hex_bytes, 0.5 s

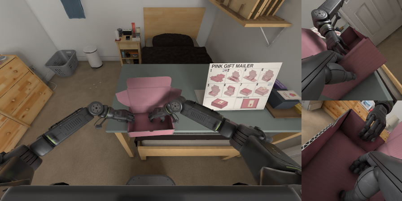R 38 623 329, -1 100 1, -100 -1 10, 47, tips 13 11 103, 18 71 105, 3 71 105, -10 74 102, -23 75 92. L -137 603 306, 23 97 3, -97 23 -8, 10, tips 13 -47 102, 17 -69 105, 4 -70 106, -10 -71 102, -23 -86 87. Base. Head 0 52. Camera 1437, 0 79 62, 100 0 0

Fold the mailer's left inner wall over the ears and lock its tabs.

8007FC8008008008005798008008008008008008008008008008008008008008008057F280485181A815FF48008008008008008008008008008008008007F67EE7F6800800800800800
